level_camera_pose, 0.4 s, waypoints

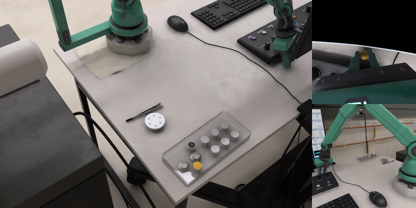R 469 760 835, 37 93 -8, -56 15 -82, 24. Camera 781, 0 77 64, 100 -1 0
R617690459537593492444515418024

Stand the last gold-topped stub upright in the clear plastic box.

R614682456536593491443515419016
